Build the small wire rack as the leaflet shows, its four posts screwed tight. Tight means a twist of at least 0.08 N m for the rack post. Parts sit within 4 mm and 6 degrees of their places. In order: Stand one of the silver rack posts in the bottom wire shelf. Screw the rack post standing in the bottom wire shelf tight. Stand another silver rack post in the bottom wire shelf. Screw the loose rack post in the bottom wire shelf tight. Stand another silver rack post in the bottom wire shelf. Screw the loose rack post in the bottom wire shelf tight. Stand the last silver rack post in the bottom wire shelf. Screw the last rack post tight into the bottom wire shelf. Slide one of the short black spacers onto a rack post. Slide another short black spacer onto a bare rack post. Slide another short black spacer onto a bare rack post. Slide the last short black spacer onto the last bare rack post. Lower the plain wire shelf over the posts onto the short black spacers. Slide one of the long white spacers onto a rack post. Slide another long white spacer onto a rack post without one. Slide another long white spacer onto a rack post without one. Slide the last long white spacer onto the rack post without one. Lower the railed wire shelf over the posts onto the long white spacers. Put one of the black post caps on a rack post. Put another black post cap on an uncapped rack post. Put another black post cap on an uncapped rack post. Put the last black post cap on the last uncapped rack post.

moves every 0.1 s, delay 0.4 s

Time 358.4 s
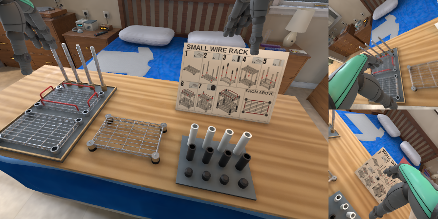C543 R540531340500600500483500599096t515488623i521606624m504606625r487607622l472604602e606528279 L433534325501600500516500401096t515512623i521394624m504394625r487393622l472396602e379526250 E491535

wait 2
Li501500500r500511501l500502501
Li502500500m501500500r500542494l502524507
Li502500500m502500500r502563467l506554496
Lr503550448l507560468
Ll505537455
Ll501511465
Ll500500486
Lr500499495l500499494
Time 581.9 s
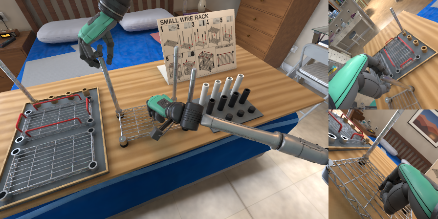C547 R482613343474592530441460570000t521544580i517552626m506544574r490540566l478538560e584570273 L449558353500600500595500532018t515470624i524436625m506436625r490459566l479461559e423504294 E506539

Lt500497500i500502500m500503500
Ri500498499 L499501501500501500500t500494500i500505500m500505500
Lm500505500
L499501501500501500500t500495500i500499500m500505500
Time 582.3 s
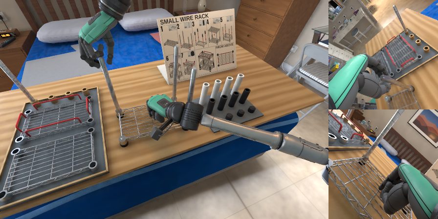C547 R482612343474592530441460570000t521544580i517552626m506544574r490540566l478538560e584570273 L449558353500600500594500535019t515470625i524436625m506436625r490460566l479461559e425503294 E506539

L500501502500502500500t500499500m500505500
Ri500497499 L500501502499504500500m500505500
L499501502499507500500t500497499i500502500m500501500
L499502501500516500500t500492498i499504499m500502498r500500498l500500499
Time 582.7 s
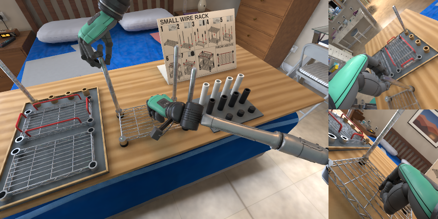C547 R482612343474592530441460570000t521544580i517552626m506544574r490540566l478538560e584570273 L449558353500600501594500534010t515466625i524439626m506441625r490460566l479461559e425503294 E506539

L499502501500526499500r500500497l500500497
L499501501500538499500t500492498i499503499r500500497e474489485
L498501501500547499500t500492497i500505499m500502499r500500497l501499497
Ri500496498 L498501501500553500500t500491497m500503499r500500497
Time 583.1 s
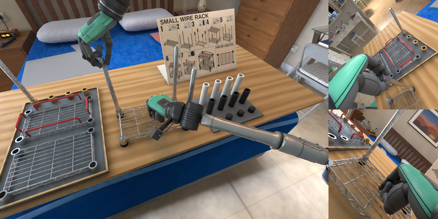C547 R482612343474592530441460570000t521544580i517552626m506544574r490540566l478538560e584570273 L449558353499600500596500527009t515465625i524438626m506444626r490460566l479461559e424502294 E506539

L499501501500554500500t500490496i499506498r500500497l501499498e458498475
L499501501500554500500t500488496i499506498m500504498r500500497l500500498
L499501501499553499500t501487496i498507498l500500498
L499501502499553499500t501488496r500499497l500500498e458519473
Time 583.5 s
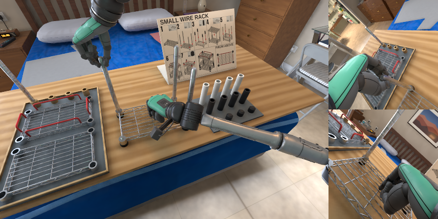C547 R481612343474592530441460570000t521544580i517552626m506544574r490540566l478538560e584570273 L448558353500600501596500471007t516464624i524438626m506444625r490460562l479460556e414499288 E506539

L500501502500554499500l500499498
L500501502500554499500i499509497
L501501503500554499500r499499499l500499499e475523481
L501501503500553499500
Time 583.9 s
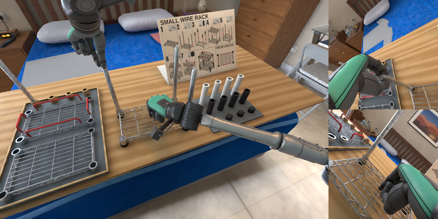C547 R482613344474592530441460570000t521544580i517551625m506544574r490540566l478538560e584570273 L448559353500600500550500414006t516462624i524438626m507445624r490460559l479459553e396501278 E506539

Ri500498499 L502501503500552500500
L502501503499551500500i499508498r500499499l500500499
Ri500499499 L502501502499551499500
L502501502499553499500
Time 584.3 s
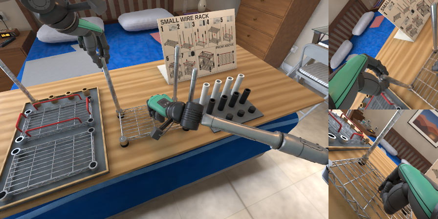C547 R482612343474592530441460570000t521544580i517549625m506544574r490540566l478538560e584570273 L448559353500600500478500403006t515463624i524438625m506445624r490459557l478458552e383510269 E506539

L502501502499554499500
Ri500500499 L502501502499555499500
L502501502499555499500
L502501502499554500500
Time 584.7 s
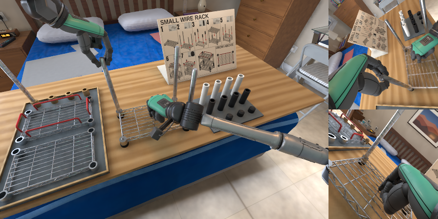C547 R482612343474592530441460570000t521544580i517549625m506544574r490540566l478538560e584570273 L447559354500600500419500441006t515463624i524438626m506445624r490458556l478458551e382516270 E506539

Ri500501500 L502501501499553500500e549499537
L502501501499547500500m499502499r500499500
L501500501500537500500t501489497i498506498
L501500501500521501500t500495499i499503499m500501500
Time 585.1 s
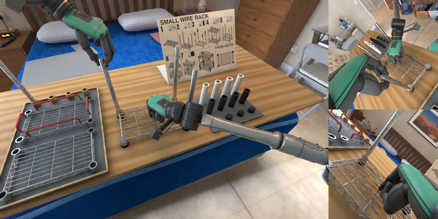C547 R482612343474592530441460570000t521544580i517549625m506544574r490540566l478538560e584570273 L448559354501600500401501513006t515463624i524439626m507445624r490458556l478458551e392520283 E506539

Ri499502500 L500500501500506501500t500501500i500499500m501500500r500501500
L499501502499490501500m501498500
L499501502499477501500t500501499i500498500m500497500
Ri499502500 L498501502500462501500t500501499i500497500m500497500e461497477
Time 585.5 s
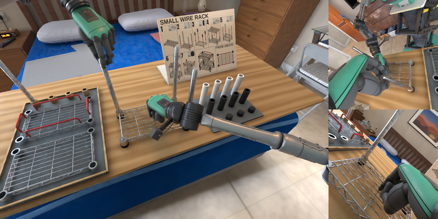C547 R482612343474592530441460570000t521544580i517549625m506544574r490540566l478538560e584569273 L448559354502600500425501566006t515463624i524438626m506445624r490457556l478458551e409520294 E506539

Ri499502500 L497501501500450501500t500504500i500495500m500495500
L497501501500442501500t500506500i500497500m500493501r500501502l500501501e449496460
L498501501500440500500i500499500m500494501r500502506l501502505
Ri499502500 L499501501501441500500t500503500i500501500m500496501r500501505l500501504e465494461
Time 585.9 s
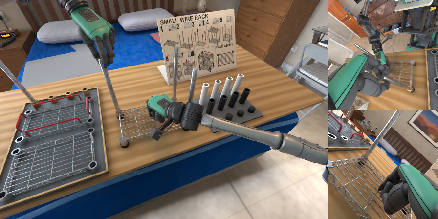C547 R482612343474592530440460570000t521544580i517550625m506544574r490540566l478538560e584570273 L449559354500600499414501551011t515466624i524437626m506443624r490458556l478458551e407521293 E506539

Ri499502500 L500501501501443500500l501501506
L500501501501446500500i500501500r500500502
L500501501501449500500m500499500r500500502l501501504
L500501501500450500500r500500502l500500502e498487491
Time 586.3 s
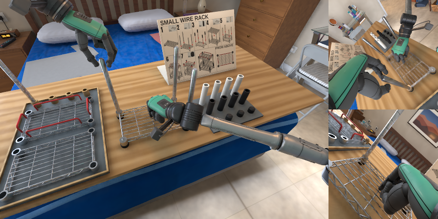C547 R482613343474592530440460570000t521544580i517551625m506544574r490540566l478538560e584570273 L448559354500600499403500475021t515472624i524433626m507436625r490460560l478460554e389520280 E506539

L501501501500449500500r500500502l500500501
L501501501500448500500r500500502e511486509
L500501502500445501500r500500502
L500502502500442501500
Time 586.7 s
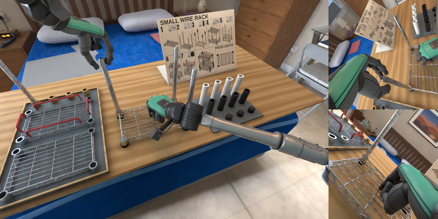C547 R482613343474592530440460570000t521544580i517551625m506544574r490540566l478538560e584570273 L448559353500600500446500416022t515472624i524434626m507435625r490460563l479461559e381517269 E506539

L501501503500440501500
Ri500500499 L501501503500440501500e546479533
L501501502499440501500e552480532
L501501502498440501500e553485529
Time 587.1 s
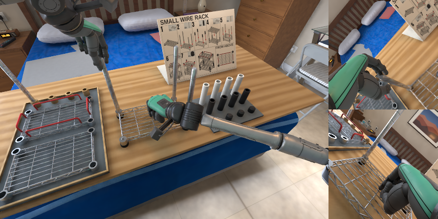C547 R482612343474592530440460570000t521544580i517552626m506544574r490540566l478538560e584570273 L448559353501600500517500401022t515472624i524434626m507435625r490460566l479461559e385511271 E506539

Ri500499499 L501502502498439501500
L501502503499441501500t500498500i500502500m500502500
L501502502499451501500t501496499i499503499m500502499e540504519
L501501502499463501500t500499500i500501500m500501500e532501512
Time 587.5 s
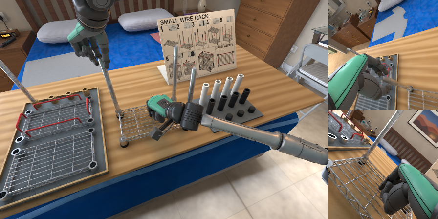C547 R482613343474592530440460570000t521544580i517552626m506544574r490540566l478538560e584570273 L448559353501600502584500446022t515472624i524434626m507434625r490460566l479461559e401503283 E506539

Ri500498499 L501500502499476501500
L500502502499487500500
L499501502500494500500
L499501502500498500500
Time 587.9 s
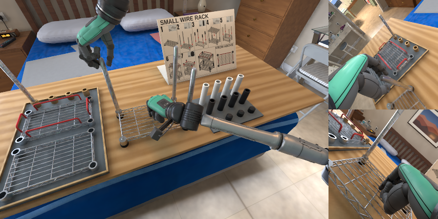C547 R481613343474592530441460570000t521544580i517552626m506544574r490540566l478538560e584570273 L449559353500600501598500518018t515470624i523437625m507436625r490460566l479461559e419503292 E506539

hold
Ri500497499
Lt500499500i500503500m500502500
Lt500496500i500506500m500505500
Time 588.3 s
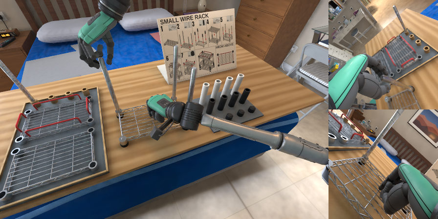C547 R482612343474592530441460570000t521544580i517552626m506544574r490540566l478538560e584570273 L449558353499600501594500535020t515471624i524436626m507436625r490460566l479461559e424504294 E506539

L500502501500501500500t500496500i500506500m500505500
Lt500496500i500501500m500505500
L500501502500502500500t500496500m500505500
Ri500496498 L500501502499504500500t500496500i499500499m500505500
L500501502499507500500t500499500i499503499m500501499
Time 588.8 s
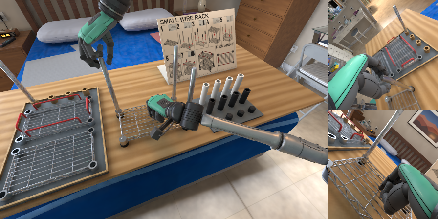C547 R482612343474592530441460570000t521544580i517552626m506544574r490540566l478538560e584570273 L449558353499600500594500535016t515470624i524438626m507438625r490460566l479461559e424504294 E506539

L500501501500515499500t500496499i499505499m499502499r500500499e492491494
L499501501500525499500t501491497i499507498m499504497r500500497l500500498
L499501501500537499500t501490497i499508498m500505498l501500497
L499501501500547500500t500492497i499506498m500503498r500500497
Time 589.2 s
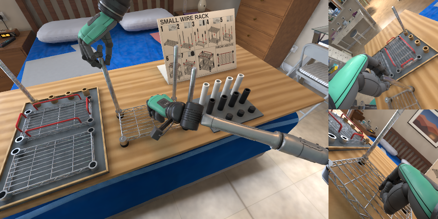C547 R482612343474592530441460570000t521544580i517552626m506544574r490540566l478538560e584570273 L449558353499600500595501532009t515466625i524439626m507443626r490460566l479461559e423504294 E506539

L499501501500552500500t500492497i499506498m500502499r500500497l501499497e461493477
L499501501500553499500t500491497i499507498r500500497
L499501501499553499500t501489497m500503499r500500497l500500498
L499501501499554499500i498508498r500500497l500500498e456511472
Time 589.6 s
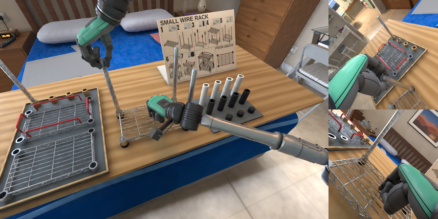C547 R482613344474592530441460570000t521544580i517551625m506544574r490540566l478538560e584570273 L448559353500600500600500500007t515465624i524440626m506445624r490460564l479461558e417501291 E506539

L500501502500554500500t501489496l500500498
Ri500498499 L500501502500554499500i498508497m500504498r500499498l500499498
L500501502500553499500t501488496i499510497m500505498
L500501502500553499500t501490497i499509497r499499498l500499499e475523480
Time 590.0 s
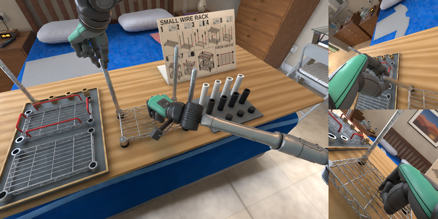C547 R482613344474592530441460570000t521544580i517550625m506544574r490540566l478538560e584570273 L448559353500600500574500432007t515464624i524440626m506445624r490460560l479460555e401500282 E506539

Ri500499499 L500501503500553500500t501488496r499499499l500499499
Ri500500499 L500501503499552499500
L500501503499552499500r500498499
Ri500501500 L500501504500552499500
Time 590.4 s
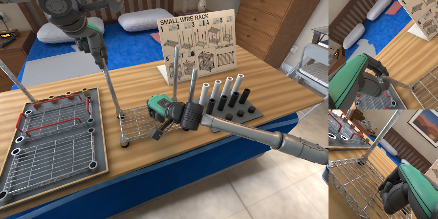C547 R482612344474592530441460570000t521544580i517549625m506544574r490540566l478538560e584570273 L448559353500600500507500400006t515464624i524440626m506445625r490459558l479459552e385509271 E506539

L500501504500552500500
Ri500502500 L500501503500553500500
L501501503500554499500
L501501503499555499500
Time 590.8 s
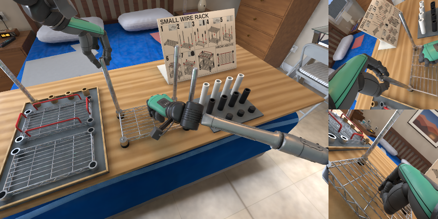C547 R482612343474592530441460570000t521544580i517549625m506544574r490540566l478538560e584569273 L448559353500600500439500421006t515465624i524441626m506445625r490458556l478458551e381516268 E506539

L501501503499555500500e542503537
Ri499502500 L501501502500554500500
L501501502500547500500
L501501502499538500500t501488497m500503499e541499522
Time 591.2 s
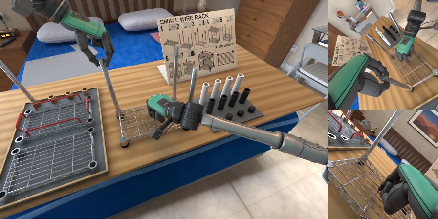C547 R482612343474592530441460570000t521544580i517550625m506544574r490540566l478538560e584569273 L448559353500600500402500482006t515465624i525441626m506445625r490457556l478458551e387519278 E506539

Ri499502500 L500500502499523501500t500495499i499503499m500501500
L500500502500508502500t500500499i500499500m500499500
L499501502500491502500t500501500
Ri499502500 L499501502500478501500t500501500i500498500m500498500
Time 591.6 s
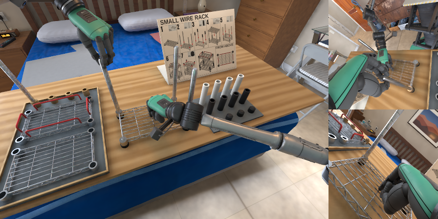C547 R482612343474592530440460570000t521544580i517550625m506544574r490540566l478538560e584570273 L448559354501600500414501552006t515465624i524441626m506445625r490457556l478458551e404521292 E506539

L498501502500464501500t500501500i500498500m500497500
L497501501500451501500t500503500i500496500m500496500e452496468
L497501501500442500500t500506500i500496500m500492500r500502503l501502502
L498501500501440500500t500504500r500503504l501503503
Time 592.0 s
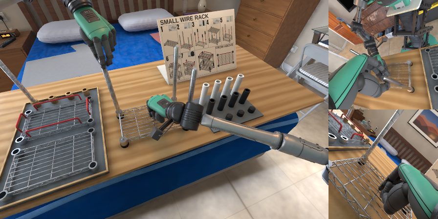C547 R482612343474592530440460570000t521544580i517551625m506544574r490540566l478538560e584570273 L449559354500600500423500564009t515467624i525440626m507445625r490457556l478458551e410521295 E506539

L499501501501441500500i499499500r500502507l500502505e464495460
L500501501501443500500
Ri500501500 L500501501501446499500r500501503l500500502
L500501500501448500500r500500502l501500502
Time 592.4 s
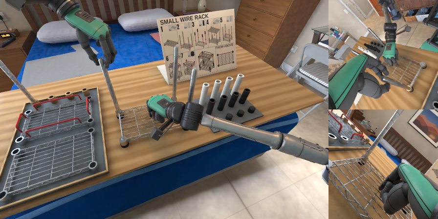C547 R482612343474592530440460570000t521544580i517551625m506544574r490540566l478538560e584570273 L448559354499600499400499508017t515470624i525436626m507440625r490457557l478459552e393520284 E506539

L500501501500448500500r500500502e498487491
L501501501500448500500r500500502
Ri500500499 L501501502500447500500r500500502l500500502
Ri500499499 L501501502500445501500e521477517
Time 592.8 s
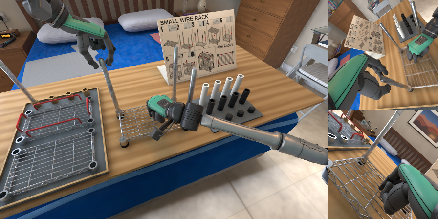C547 R482613343474592530440460570000t521544580i517552626m506544574r490540566l478538560e584570273 L448559353500600500425500434022t515472624i524435626m507435625r490460563l478461556e381518270 E506539

L500501502500442501500
L500501502500440501500e540473529
L500501502499440501500
Ri500498499 L501501502499440502500
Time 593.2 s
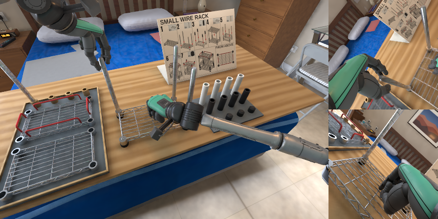C547 R482612343474592530440460570000t521544580i516552626m506544574r490540566l478538560e584570273 L448559353501600500487500401022t515472624i524435626m507435625r490460566l479461558e382512269 E506539

L501501502499440502500e552492532
L501502502499440501500
L501501503499441501500t500498500i500501499m500501500e546505525
Ri500497499 L501502502498450501500t501495499i500503499r500500499e539506519
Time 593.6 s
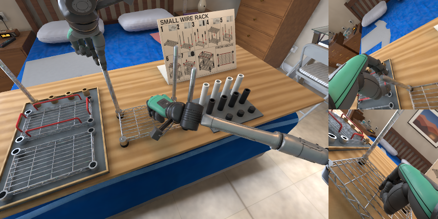C547 R482612343474592530441460570000t521544580i516552626m506544574r490540566l478538560e584570273 L448559353501600501563500423022t515472624i524435626m507435625r490460566l479461559e396503279 E506539

L502502502498462501500t500498500i500501500r500500499e532501511
L501502502499476500500t500497499i500501500m500501500
L500501502500487500500t500501500i500499500r500500501
L499501502500495500500r500500501
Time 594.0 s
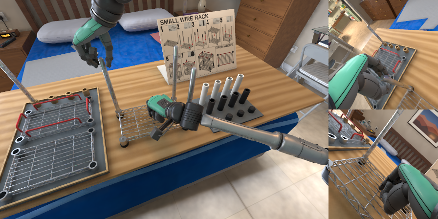C547 R482613343474592530441460570000t521544580i517552626m506544574r490540566l478538560e584570273 L448559353500600501600500495021t515472624i524435625m507435625r490460566l479461559e415502291 E506539

hold
Ri501496498 Lm500499500
hold
Lt500499500i500501500m500502500
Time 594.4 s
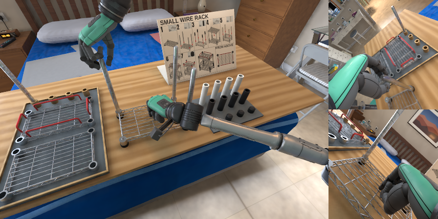C547 R482613343474592530441460570000t521544580i517552626m506544574r490540566l478538560e584570273 L449559353500600500594500534017t515469624i524437625m507437625r490460566l479461559e424503294 E506539

Lt500497500i500504500m500504500
L500501503500501500500m500504500
Lt500497500i500504500m500504500
L500501502500502500500t500497500i500500501m500504500
L500501502499504500500i500499500m500505500
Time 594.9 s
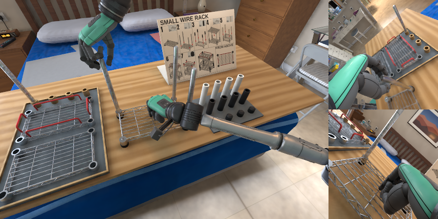C547 R482613344474592530441460570000t521544580i517551625m506544574r490540566l478538560e584570273 L449559353500600500594500535017t515469624i524436625m507437625r490460566l479461560e424503294 E506539

L500501502499507500500t500501501i500501500m499500500
L500501502500514500500t500495499i499505499m499502499r500500499l500500499
L499501501500522499500t501489496i499508498m500505497r500500497l501500497
L499501501500530499500t501487495i499508497m500506497e481489488
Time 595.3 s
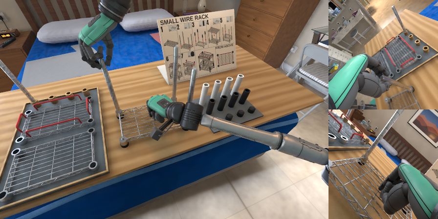C547 R482613344474592530441460570000t521544580i517551625m506544574r490540566l478538560e584570273 L449559353499600501595500533011t515466624i524439626m507442625r490460566l479461560e424503294 E506539

L499501501500535500500t501489496r500500497l501499497
L500501501500538500500t501488496i499508498m500506498r500500497l501500497
L499500501500539499500t500487496r500500497l500500498
L499500501500539499500t499488496m500505498r500500497l500500498e469497481
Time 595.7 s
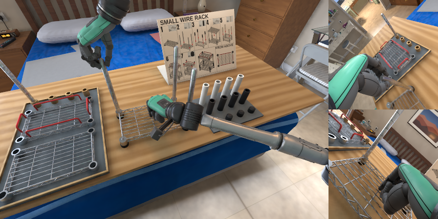C547 R482613343474592530441460570000t521544580i517550625m506544574r490540566l478538560e584570273 L448559353500600500600500510008t516465624i524440626m506443625r490460564l479461558e420502293 E506539

L500501501500539500500i498508497r500500497l500500498
L500501502500539500500m500503499l500499498
Ri500498499 L500501502499538499500
L500501502499538499500t495487495i498511496r500499498l500499499e469511480
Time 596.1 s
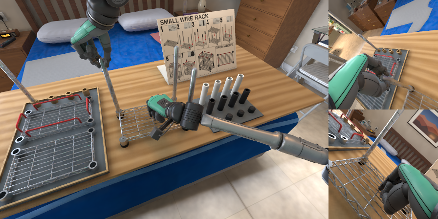C547 R482612343474592530441460570000t521544580i517550625m506544574r490540566l478538560e584570273 L448559353500600501591500458007t518465624i524440626m506445624r490460561l479461555e410499287 E506539

L500501502500538500500t496485495i498513496m500503499l500499499
L500500502500530500500t496484494i498514495m500503498l500499499
Ri500499499 L500500502500520499500t495484494r499499499l500499499
L501501502500514499500t495484494i497516495
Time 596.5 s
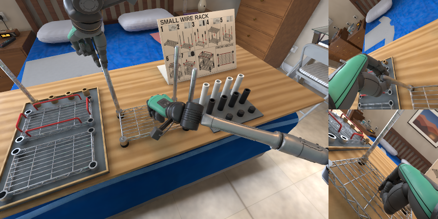C547 R482612344474592530441460570000t521544580i517550625m506544574r490540566l478538560e584570273 L448559353500600500556500417005t518464623i524439626m506446624r490460558l479460552e397501279 E506539

L501500502500513500500t496484494i497516494m500502499r499498499
Ri500500499 L500501502500500500500
hold
hold
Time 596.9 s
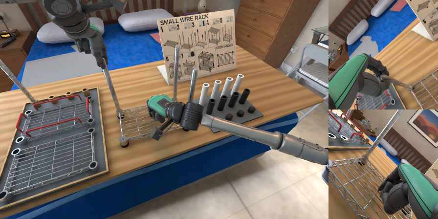C547 R482613344474592530441460570000t521544580i517550625m506544574r490540566l478538560e584570273 L448559353500600501522501402004t517462623i525439626m506448623r490459557l478458551e388506273 E506539

hold
Ri500501500
Lt497486495i496514495m500501500
L500501502499498500500t498494498i498506498
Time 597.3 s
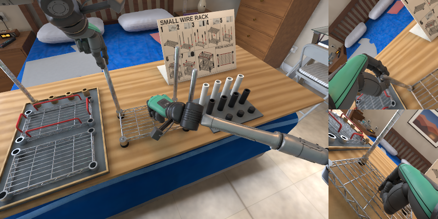C547 R482613344474592530441460570000t521544580i517550625m506544574r490540566l478538560e584570273 L448559353500600501520501402003t517462623i526439626m506448623r490457556l478458551e387507272 E506539

L500501502499496500500t500501500i501500500m500500499
L500501502500495500500i501499500m500499500
Ri499501500 L500501502500495500500t500502500i500499500m500498500
Ri499502500 L501501502500495500500t500502500i499498500m500497500
L500501502500494500500t500500499i499500500m500499500
L500501502500494500500t500504500i499497499m500492500r500501502l500501501
